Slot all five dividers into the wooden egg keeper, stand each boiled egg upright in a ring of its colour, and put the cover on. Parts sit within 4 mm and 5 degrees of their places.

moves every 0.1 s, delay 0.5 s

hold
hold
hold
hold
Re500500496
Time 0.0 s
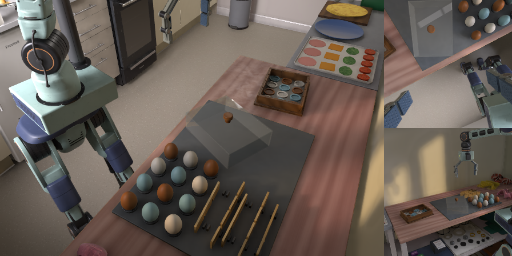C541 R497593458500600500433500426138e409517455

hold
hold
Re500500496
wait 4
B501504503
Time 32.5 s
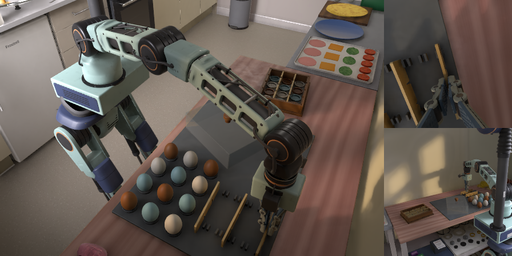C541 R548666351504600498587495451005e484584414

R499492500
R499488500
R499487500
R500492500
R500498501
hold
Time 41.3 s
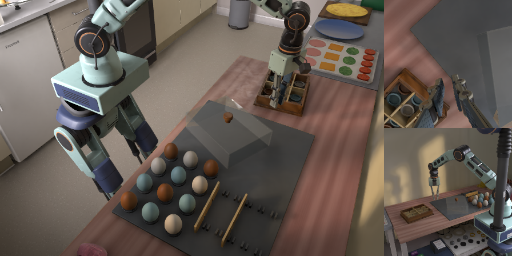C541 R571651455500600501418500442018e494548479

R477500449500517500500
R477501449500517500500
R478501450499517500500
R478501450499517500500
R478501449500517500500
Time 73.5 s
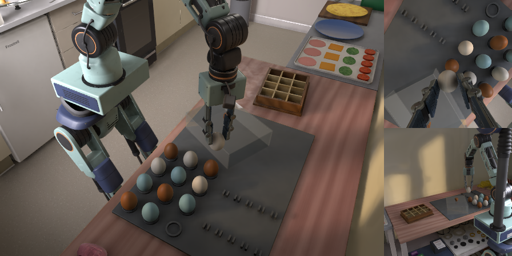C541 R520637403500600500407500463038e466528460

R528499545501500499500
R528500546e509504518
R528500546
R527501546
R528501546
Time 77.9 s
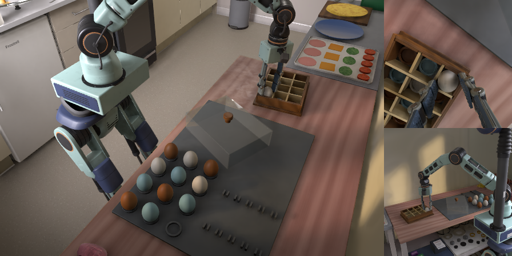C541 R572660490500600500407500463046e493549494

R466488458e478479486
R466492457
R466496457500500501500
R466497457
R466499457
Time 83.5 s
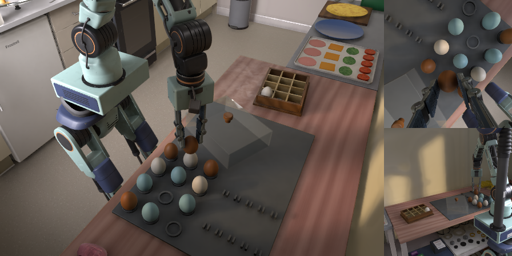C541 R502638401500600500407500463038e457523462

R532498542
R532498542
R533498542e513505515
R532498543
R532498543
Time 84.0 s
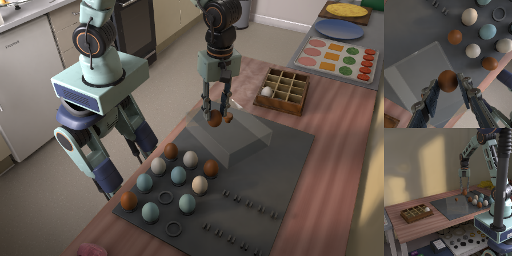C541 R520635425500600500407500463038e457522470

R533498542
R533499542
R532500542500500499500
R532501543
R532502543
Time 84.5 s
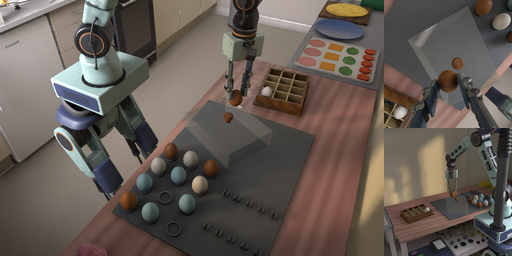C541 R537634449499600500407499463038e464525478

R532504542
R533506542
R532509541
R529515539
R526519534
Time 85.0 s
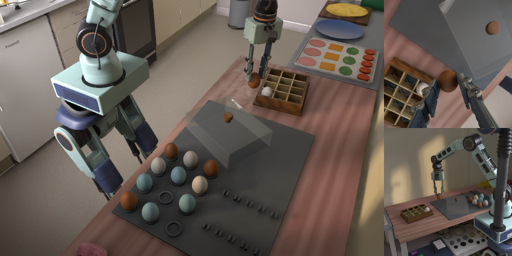C541 R555633472500600500407500463038e474531486

R517520523
R508517510
R502509502
hold
hold
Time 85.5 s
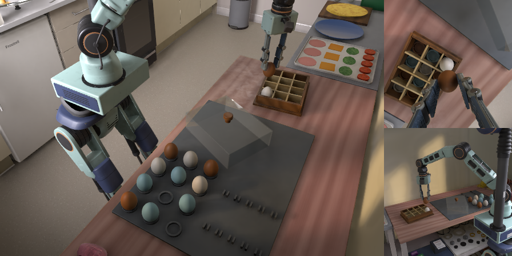C541 R573639497499600500407499463038e490546496

hold
R500511499
R500522500
R500526500
R500523500
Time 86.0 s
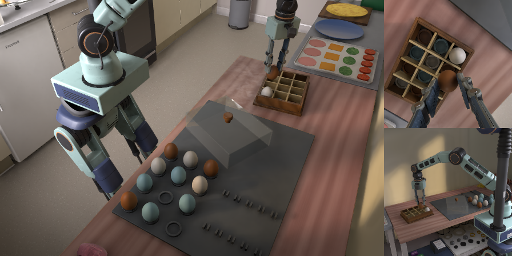C541 R576645502500600500407500463038e493549497

R500521500
R500516500
R500511500
R500507500
hold
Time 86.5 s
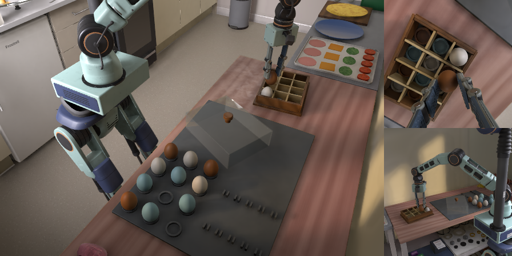C541 R576654502500600500407500463038e495552498

hold
hold
R500500500500500500509
hold
hold
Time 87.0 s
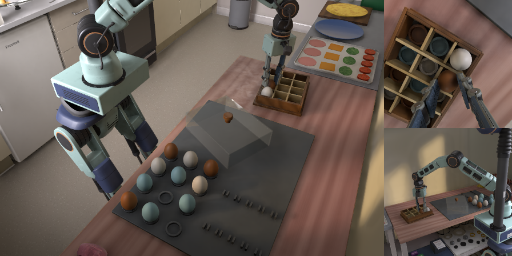C541 R577661502500600500407500463038e496555498

hold
R500495500
R500487500
R496477493
R488469481
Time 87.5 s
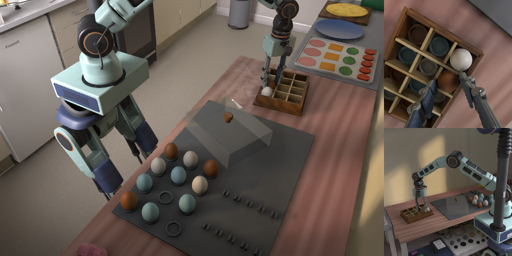C541 R577661502500600500407500463047e497555498

R481468469500500500505
R476475460e479473486
R474484455
R473490454
R472494453
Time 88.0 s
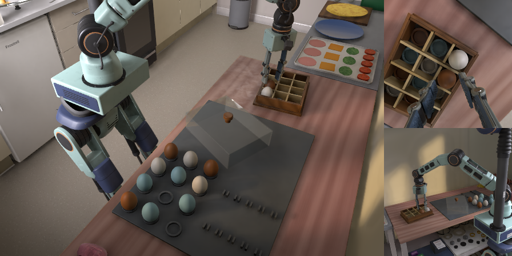C541 R575654500500600500407500463047e495552497

R472496453
R472498453
R471499452
R471500453
R473501454
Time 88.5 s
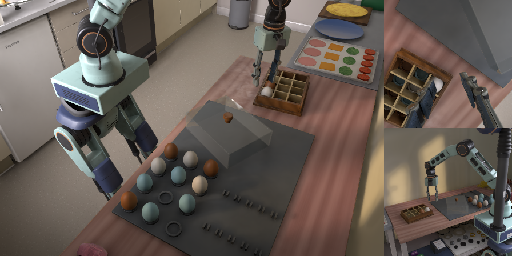C541 R562643477501600500407501463052e483538488

R472502453
R472502453
R472502453
R472502453
R472502453
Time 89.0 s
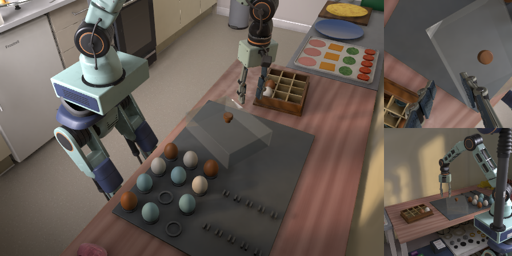C541 R547643450501600500407501463052e475530478

R472502453
R472503453
R472504452
R472504453
R473503454
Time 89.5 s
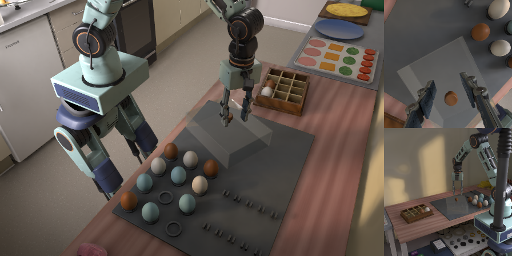C541 R532644424501600500407501463052e470528468

R472504453
R472506453e503511477
R473508454
R473510455
R478511463
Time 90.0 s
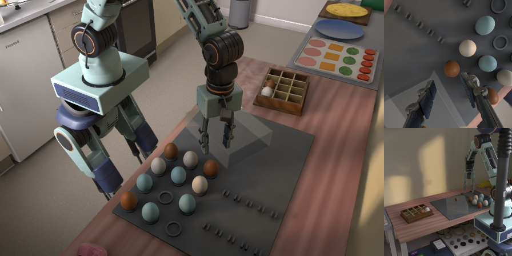C541 R516645398501600500407501463052e468529457

R486512476
R494509489
R498504496
hold
hold
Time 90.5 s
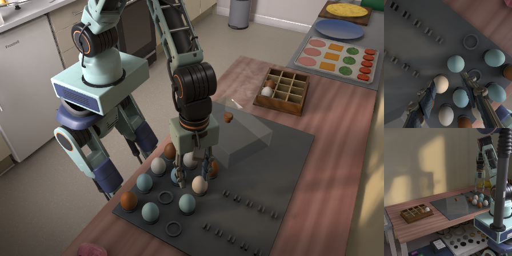C541 R501650372500600500407501463052e468535443

hold
hold
R500508500
R499516500
R499518501
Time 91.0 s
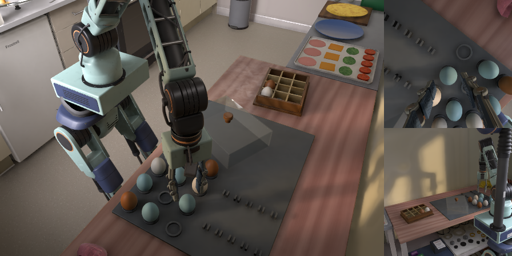C541 R499653368501600500407501463052e468539438

R501515500500500500500
R501511500
R500507500
R500503500
hold
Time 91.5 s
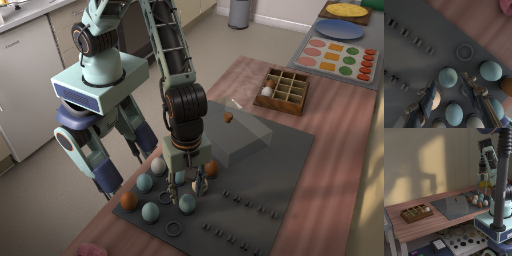C541 R499657368500600500407500463052e469540437

R500500500
R500500500500500500484
hold
R500500500
hold
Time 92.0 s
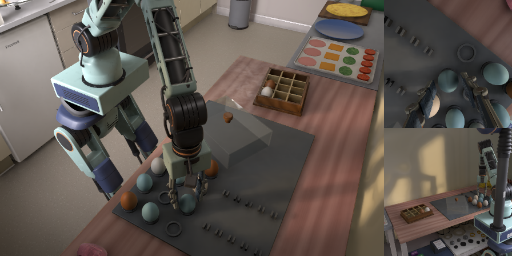C541 R499662368500600500407500463052e471542435

hold
hold
R500492500
R501483502
R506471509
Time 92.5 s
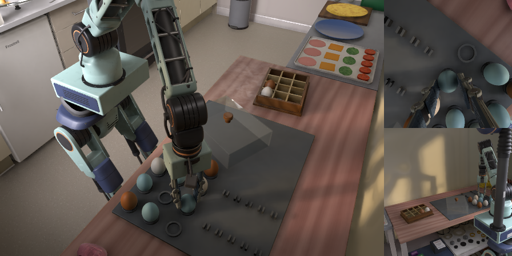C541 R499662368500600500407500463039e471542435

R512464517
R520467527
R526476535
R529484539
R530489540
R531494542
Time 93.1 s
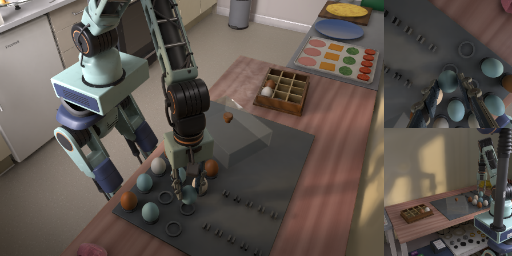C541 R501653371501600500407501463038e469539438

R531497542
R531499542
R531500542
R531500541
R531500541
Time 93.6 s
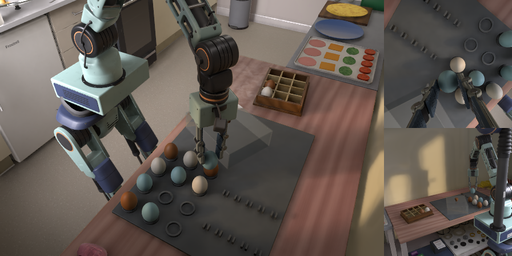C541 R515642391500600500407500463038e468531452

R531500542
R531499542
R530499541
R530500541
R531500542e514508518
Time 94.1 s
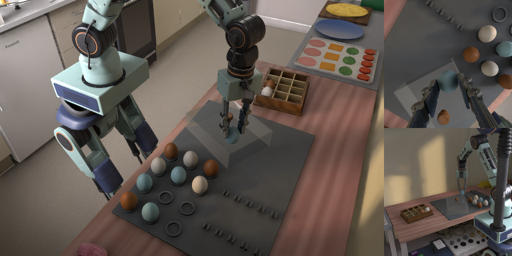C541 R532641414500600500407500463038e471530462

R531500542
R530500541
R531500541
R531501542
R531502542
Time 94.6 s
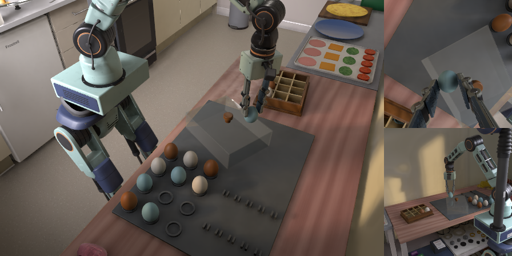C541 R551641440500600500407500463038e478534473

R531502542
R531502541
R530504540
R528505538
R521506528
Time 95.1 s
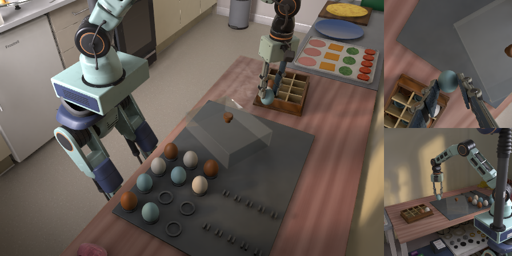C541 R565642461499600500407500463038e485539480

R512506516
R505504506
R501501502501500499500
hold
hold
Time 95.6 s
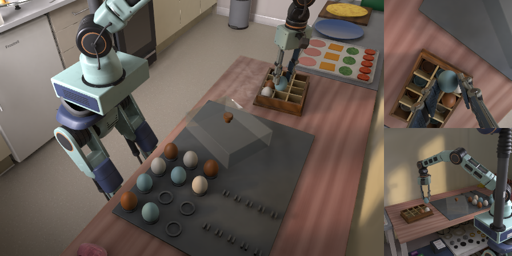C541 R581644483499600500407499463038e496551488

R501511499
R501522499500500499500
R500527500
R500523500
R500521500
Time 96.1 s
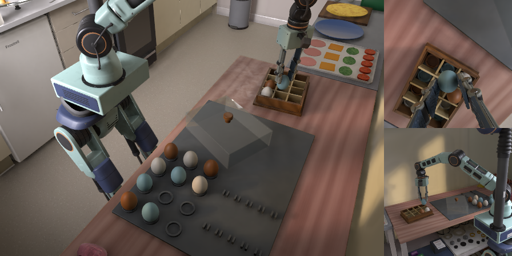C541 R583645485500600501407500463038e498554489

R500516500
R500511500
R500506500
R500503500
hold
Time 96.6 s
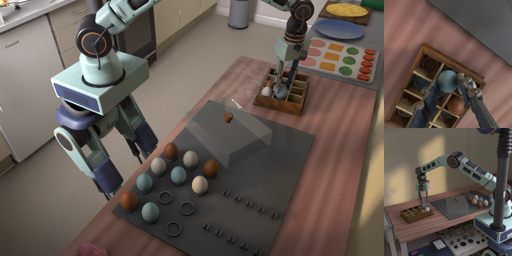C541 R583657485501600501407501463038e500557490

hold
hold
R500500500499500500508
hold
hold
hold
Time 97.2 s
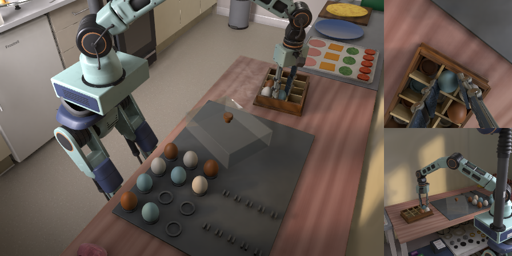C541 R583661485501600501407501463038e501559490

R500496500
R499489500
R494482493
R485478480
R477478468501500501506
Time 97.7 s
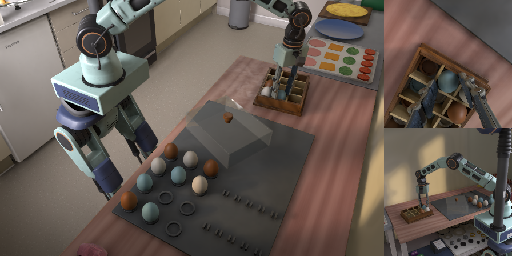C541 R583661485501600500407501463047e501559490

R471483461
R469490459
R468493459e481479488
R468494459
R468496459
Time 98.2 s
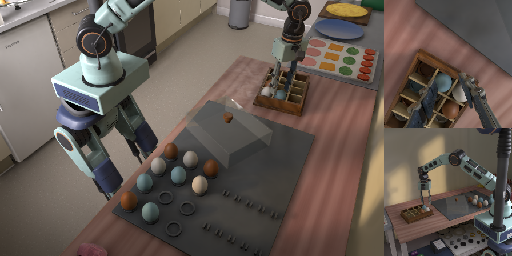C541 R579653480501600500407501463047e497553489

R468497458
R468498458
R468498458
R468499458
R468499458
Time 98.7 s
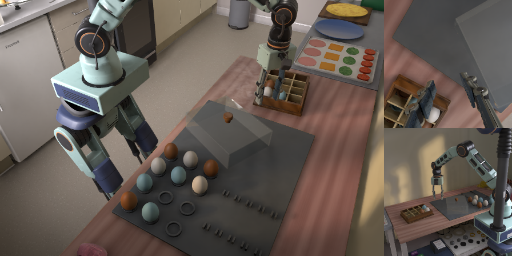C541 R562648457501600501407501463053e487540480

R468499458
R468500458
R468500458
R468501458
R468502459
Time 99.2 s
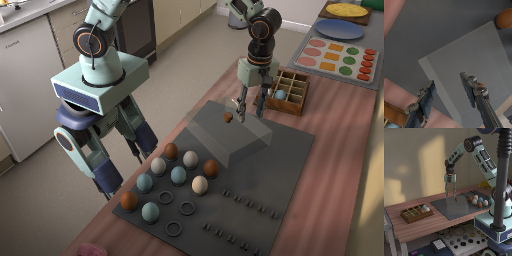C541 R545647433501600501407501463053e478534471

R468502458499500501500
R469502458
R469505459
R470507460
R474509466
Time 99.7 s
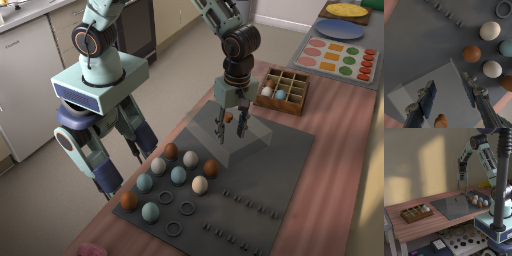C541 R527647410501600501407501463053e472531461

R484510478
R492509490
hold
R500501500
hold
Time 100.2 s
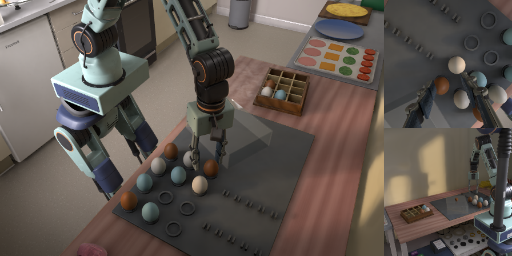C541 R511650387500600500407500463053e469533450

R500500500
R500503500
R500511500
R500517500
R499517500
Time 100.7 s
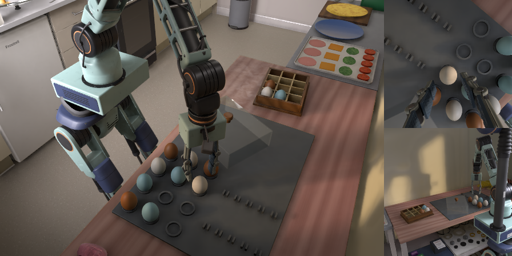C541 R507653383500600500407500463053e469534446

R500513500
R500510500
R500506500
R500502500
hold
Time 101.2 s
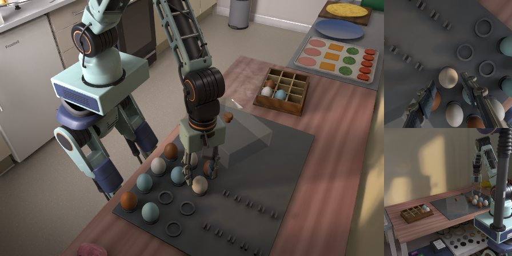C541 R507658383500600500407500463053e470536445

R500500500500500500484
hold
hold
hold
hold
hold
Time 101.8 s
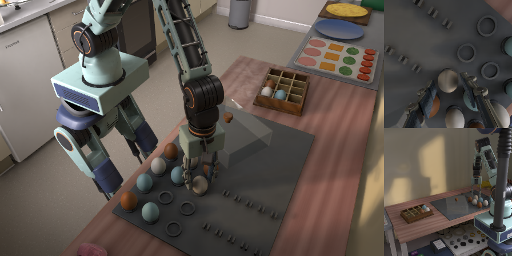C541 R507662383500600500407500463053e472538443

R500491500
R501481502
R505468508
R509459516
R515460527
R520468536
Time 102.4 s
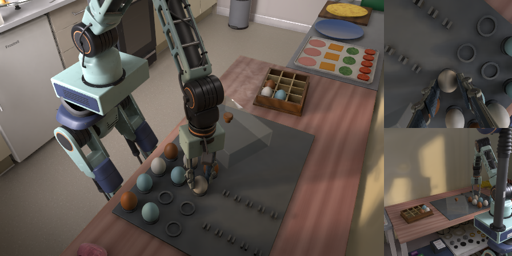C541 R507661383500600500407500463038e472538443

R525477543
R527483545
R527489545
R527493546e502496521
R527496547e504498520
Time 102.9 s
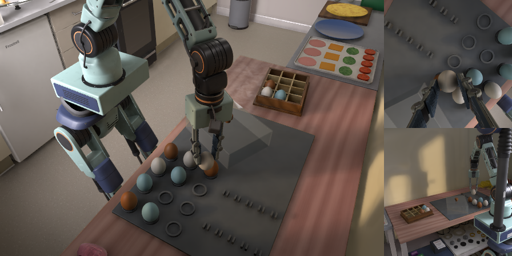C541 R512643392500600500407500463038e466530452

R528498548
R528500546
R528501546501500499500
R528502547
R527503547
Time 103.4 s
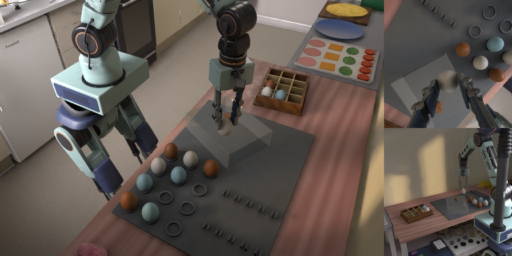C541 R528635420500600500407500463038e465526467

R527504547
R528503547
R528503547
R528504548
R528504547
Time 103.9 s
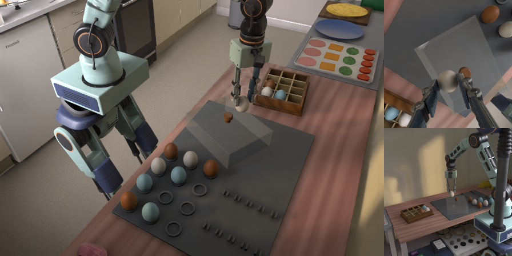C541 R543636446500600500407500463038e470527475

R527504546
R527504547
R528505547500500499500
R528505547
R527506546
